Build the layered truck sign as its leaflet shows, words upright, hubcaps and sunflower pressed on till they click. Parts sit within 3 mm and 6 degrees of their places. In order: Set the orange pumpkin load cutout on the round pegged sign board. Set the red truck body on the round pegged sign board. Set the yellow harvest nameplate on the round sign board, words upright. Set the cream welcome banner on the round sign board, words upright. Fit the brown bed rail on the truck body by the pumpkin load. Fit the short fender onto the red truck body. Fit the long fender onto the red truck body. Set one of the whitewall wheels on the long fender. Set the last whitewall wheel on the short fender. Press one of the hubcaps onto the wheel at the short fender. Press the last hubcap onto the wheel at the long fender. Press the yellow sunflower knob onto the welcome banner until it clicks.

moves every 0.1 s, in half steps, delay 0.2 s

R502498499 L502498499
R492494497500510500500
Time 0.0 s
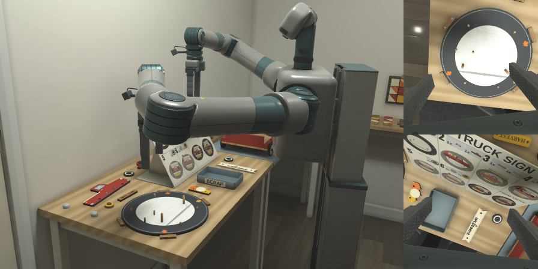C517 R493582638500600500519500598128e537528710 L463607527500600500519500598128e484550445

R477490493500524500500
R451480485500546500500
R428472478500568500500
R408466474500586500500e449460442
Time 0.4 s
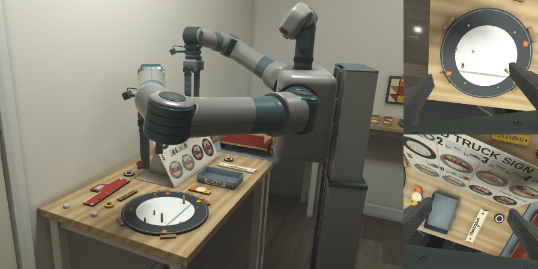C517 R491581638500600500526500597128e536527709 L463607527500600500519500598128e484550445

R396462471501598502500
R391460469501604502500
R388458469501606502500
R391460469501604502500
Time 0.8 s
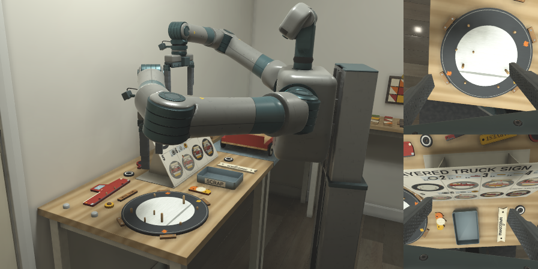C517 R476576634501600500568499574128e529522701 L463607526500600500519500598128e484550445

R396462471501600502500e446464417 L503498501
R411468475502586504500
R429472480502568504500
R454482486502546504500
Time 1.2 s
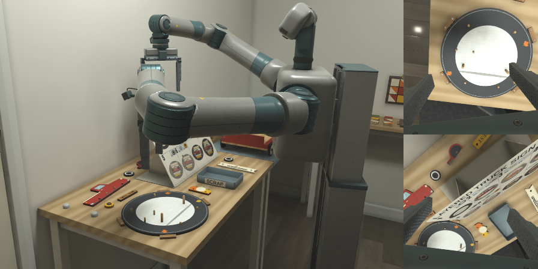C517 R458570629502600500597499525128e519516688 L463607526500600500519500598128e484550445

R475488494
hold
hold
R503498501
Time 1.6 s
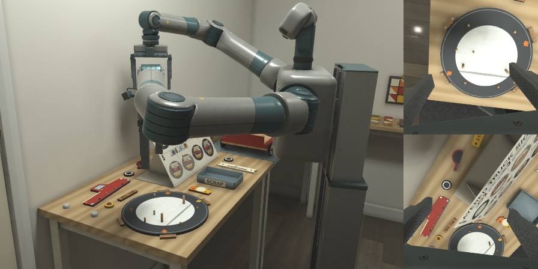C517 R450567626501600500600499499128e515512680 L463607526500600500519500598128e484550445

hold
hold
hold
R505498502
hold
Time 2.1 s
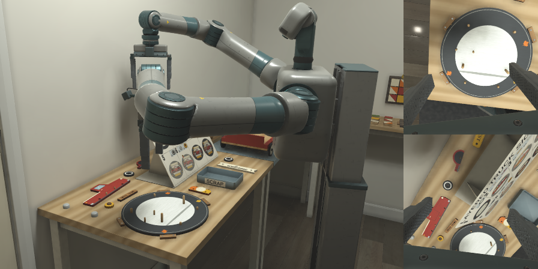C517 R450567626500600501600500499128e515512680 L463607526500600500519500598128e484550445

hold
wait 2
R503494501 L503494501
R503484501e496488497 L503484501e497488504
R503470501e496474497 L503470501e497474504
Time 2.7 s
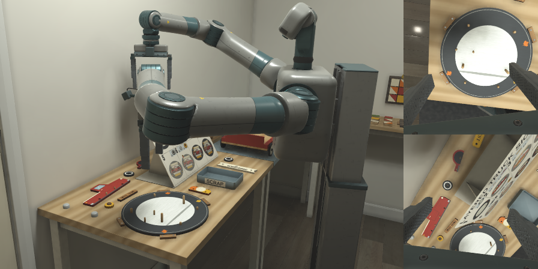C517 R450567626500600501600500499128e515512680 L463607526500600500519500598128e484550445

R504454500e496458497 L503454501e499458503
R504440500e498448496 L503442501e497448504
R504430500e497442495 L503430501e497440504
R503430501e497442495 L503430501e497440504
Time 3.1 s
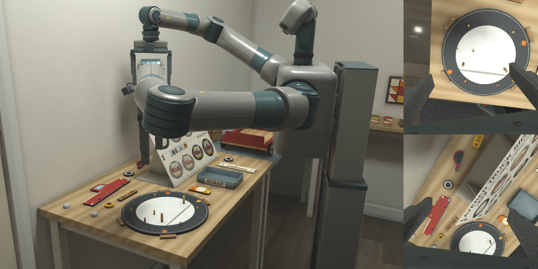C517 R450562626500600500600500499128e515508680 L463602526500600500519500598128e484547445

R503438501e496446495 L503438501e497444504
R503444501e496448497 L503444501e497446504
R503444501e496448497 L503444501e497446504
R503444501e496448497 L503444501e499446503
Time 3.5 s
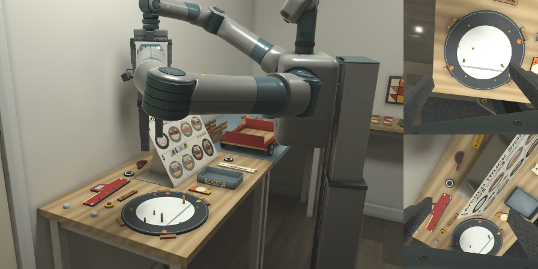C517 R450551626500600500600500499128e515499680 L463592526500600500519500598128e484537445

R503444501e496450497 L503444501e499448503
R503446501e495452498 L503446501e497450504
R503444501e495450498 L503442501e497448504
R503440501e496446497 L503440501e497444504
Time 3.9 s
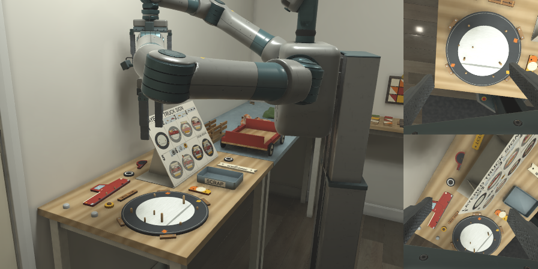C517 R450543626500600500600500499128e515490680 L463583526500600500519500598128e484528445

R504442503e496446497 L503442501e497444504
R504448503e497450499 L503448501e499448503
R503460501e496456500 L503458501e498456501
R503474501
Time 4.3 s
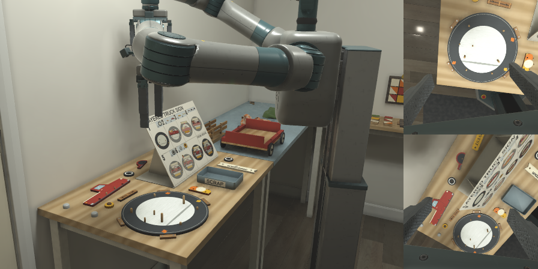C517 R450533626500600500600500499128e515481680 L463574526500600500519500598128e484519445

hold
hold
hold
hold
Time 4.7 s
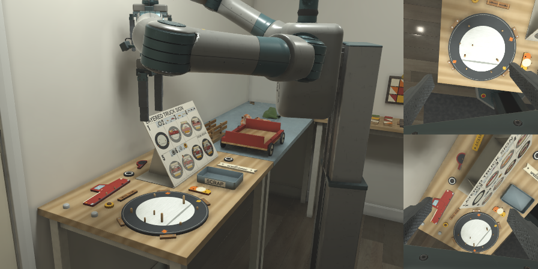C517 R450530626500600501600500499128e515475680 L463570526500600500519500598128e484513445

hold
R504498500
B501502499
B504511494
B508524487
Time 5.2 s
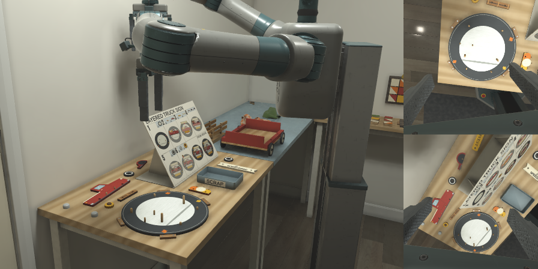C517 R450530626500600501600500499128e515474680 L463570526500600500519500598128e484513445

B513537479
B517547474
B519554471
B520556470
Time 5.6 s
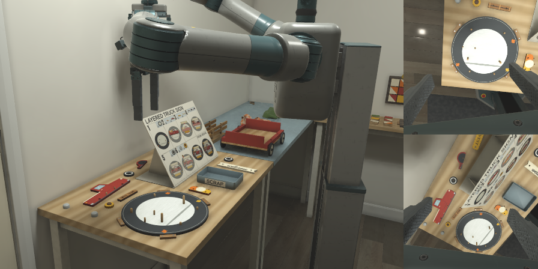C517 R449530625500600500600500495128e515475675 L458570524500600499522501597128e475513441

B520554470
B517548473
B514539478
B510527484
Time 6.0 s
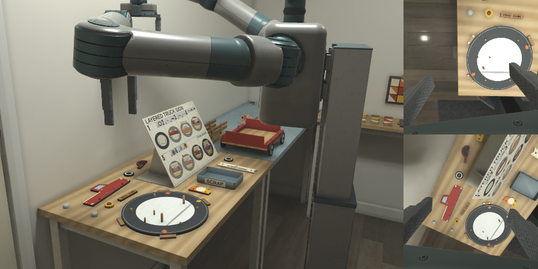C517 R440530614500600501599500486128e512475660 L440570514500600500531500595128e451513431

B505513492
hold
hold
hold
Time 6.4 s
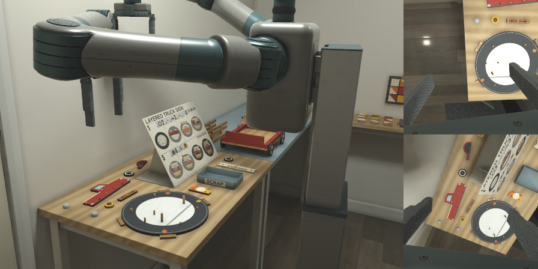C517 R436530611500600501598500481128e511475654 L431570510501600500536500593128e438513428

hold
hold
L498500496
hold
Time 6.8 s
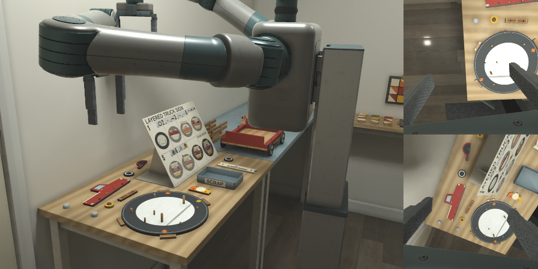C517 R437529612500600500598500481128e510474653 L433570512500600500536500593128e438513427

hold
hold
hold
hold
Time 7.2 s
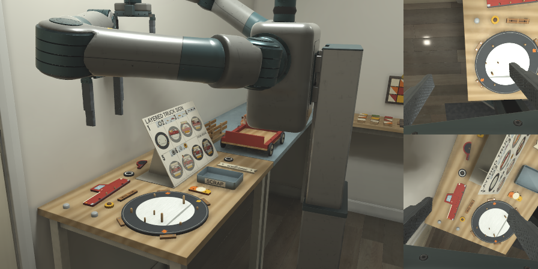C517 R436530611500600501598500482128e510474653 L432570511500600500535500593128e438513427

hold
R514520493500510500460 L501480484
R530542488500520500460 L500458467
R550576479498536501460 L496428444
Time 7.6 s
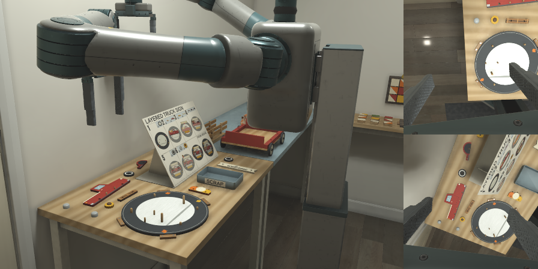C517 R437530612500600500598500481128e510474653 L432570511500600500535500593128e438513427

R566600471498548501476 L494406426
R579622465498558501500e519530535 L493392415
R583634461499564498500e514532531 L492392413
R586640462499566498500e510534526 L494406426e536458454
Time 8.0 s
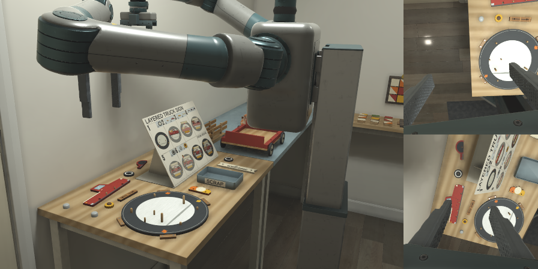C517 R442540609500600500594500465064e513477658 L431561504500600500536500593128e442510421

R587642459497568499500e501538522 L497428442e532458465
R588642461498568501500 L499454465e520468482
R590642460498568501500 Le510480493
R590642460498568501500
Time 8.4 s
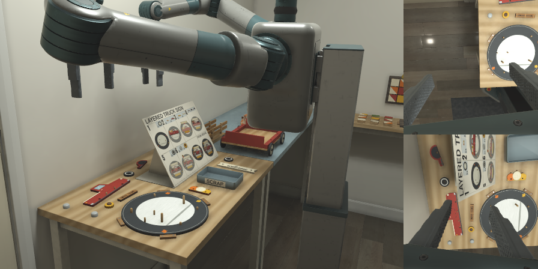C517 R456562603500600501575500434064e515482662 L430545491500600501536499593128e449503412

R589642458497568499500
R587642459499568498500
R589640458499568498500
R589640458500568500500e453588489
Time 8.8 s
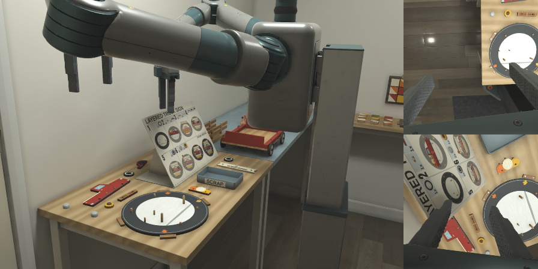C517 R468583597500600501549501413064e512489664 L430543489500600500536500593128e451501410

R590640460498568501500e456606485
R590642460498568501500e457624485
R588642461498568501500e464644484
R583638461498566501500e473656484 Le497498504
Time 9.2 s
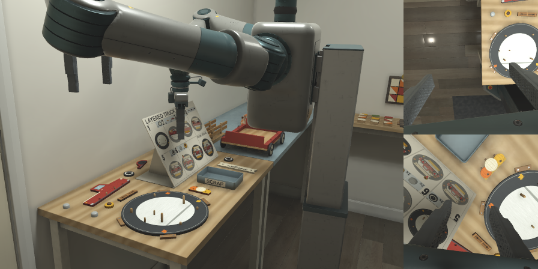C517 R483609590500600501509501400064e505503662 L429543489500600500536500593128e451501411

R578634464498562501500e488662484
R565620469500550500500e498646486
R552602478500538500500e507624488
R532568487501524502500e507580492
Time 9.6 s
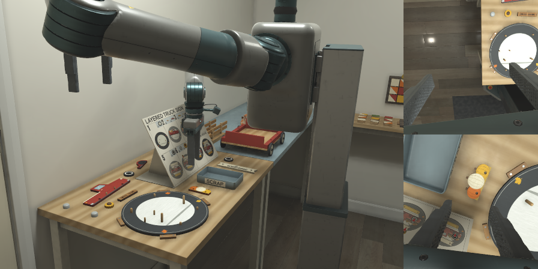C517 R495630584501600500476500403064e500527659 L429543489500600500536500593128e451501411

R517536494e505542497
Re502514499
hold
hold
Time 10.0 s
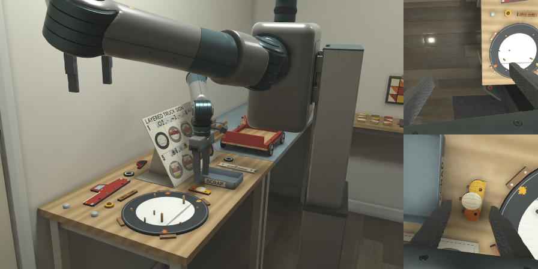C517 R503646581500600500456501410064e500543657 L429543489500600500535500593128e451501411

hold
hold
hold
L505496502
L506496504
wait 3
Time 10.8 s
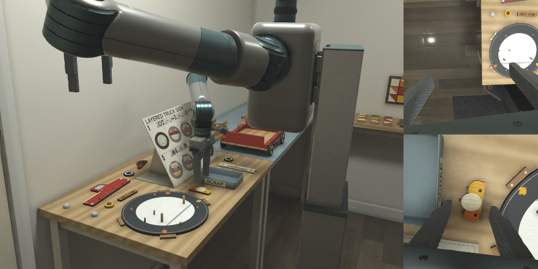C517 R503646581500600500456500410064e500544657 L430543489500600500535500593128e451501411

hold
R501518502498502501500
R501538502
R501554502
R501556502
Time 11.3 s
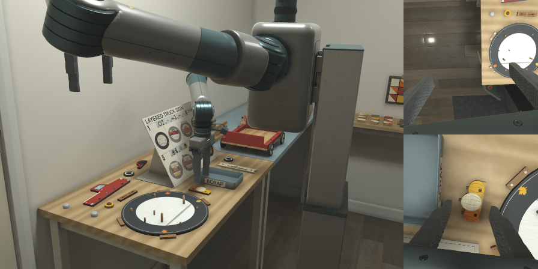C517 R503647581500600500455500410064e501544657 L430543489500600500536500593128e450500411

R501548502e521548503
R503536501e523544507
R503520501e519530507
hold
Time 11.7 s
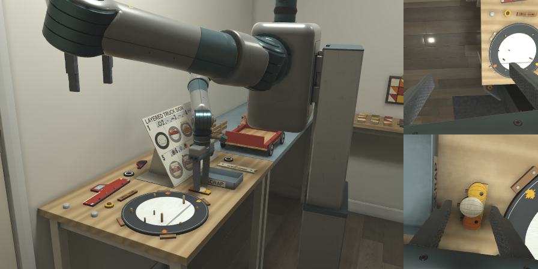C517 R503655581500600500455500411064e503551657 L430542489500600500536500593128e450500411

hold
hold
hold
R503500501500500500460
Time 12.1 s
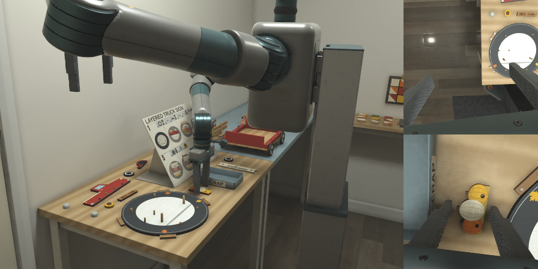C517 R503658581500600500455500411064e505555658 L430542489500600500535500593128e451500411

R503500501500500500460
R503500501500500500460
R503498501500500500490
R503490501500500500490
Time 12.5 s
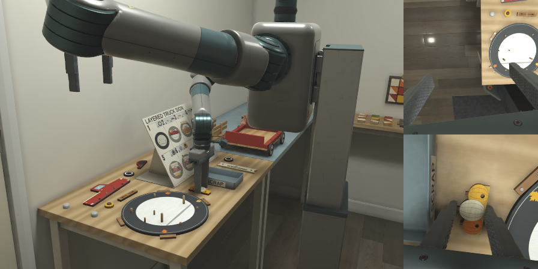C517 R503658581500600500455500411047e505555658 L430543489500600500535500593128e450500411

R503474501500500500490
R502452499
R503430501e492452511
R494424492500492500500e478442501
R480434476500480500500e461444478
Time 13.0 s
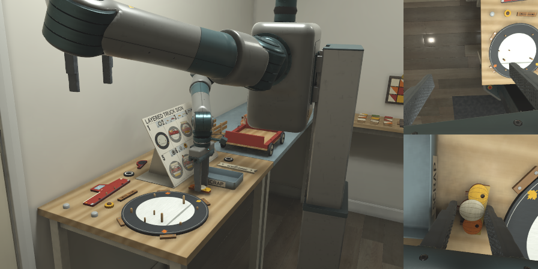C517 R503655581500600500455500411047e505554659 L430543489500600500536500593128e450500411

R458452449500460500500e436448448
R439468422500438500500e414448415
R422482400500422500500e402450389 L502498499
R410488388500410500500e402452371
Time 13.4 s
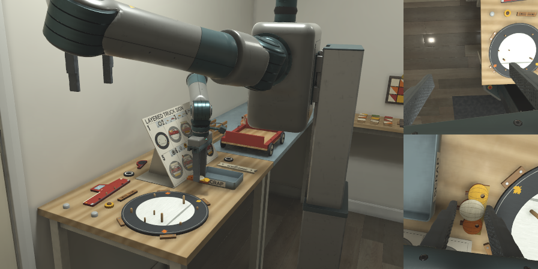C517 R500644578500600500464500407047e500545656 L430542489500600500535500593128e451500411

R404494379498404501500e411458363
R403496378498402501500e423462364
R403496378498402501500e435466367
R401496378498402501500e446474366
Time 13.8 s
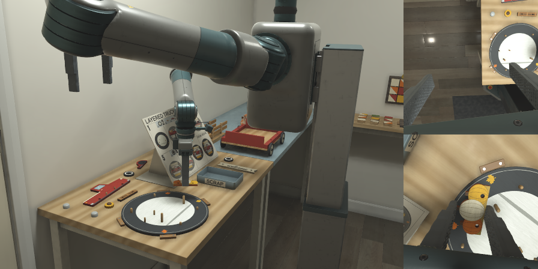C517 R486642560501600500510500400047e484537636 L430543489500600500535500593128e450500411

R404498379497404504500
R408504384497408504500
R419510399497418504500
R437518421499434503500
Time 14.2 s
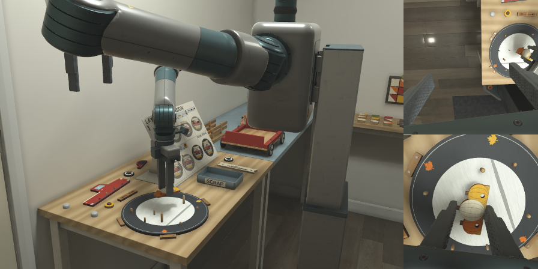C517 R472642543501600500555500417047e474533614 L430542489500600500536500593128e450500411

R458520447499456503500
R478514473499476503500
R492506488
hold
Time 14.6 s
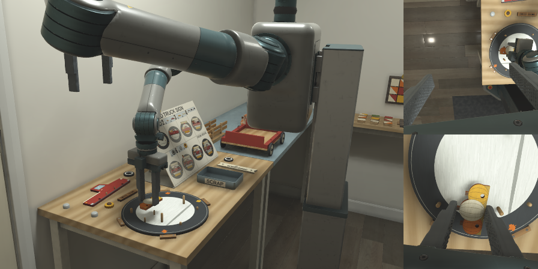C517 R458645526501600500587499450047e471535599 L430542489500600500535500593128e450500411

R502500499500498500500
R503498501
hold
hold
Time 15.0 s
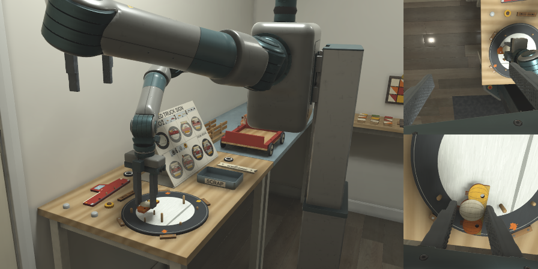C517 R457646524500600500589500454047e471536597 L430542489500600500536500593128e450500411

hold
hold
hold
R502498504
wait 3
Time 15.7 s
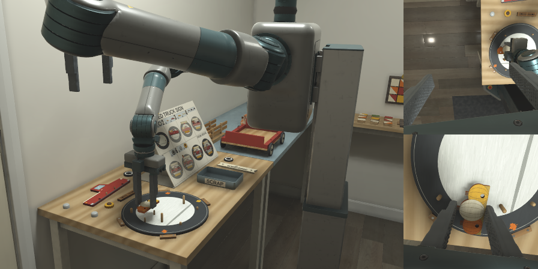C517 R457646524500600500589500455047e471536597 L430542489500600500535500593128e450500411

R502506499
R500516500
R502522499
R503524501
R503524501
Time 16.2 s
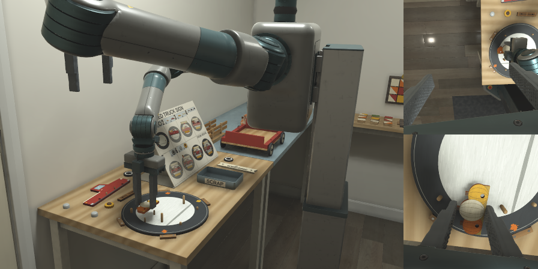C517 R457647524500600500589500455047e471537597 L430542489500600500536500593128e450500411

R501522502e505530502
R503522501e507538506
R503522501e508544503
R503522501
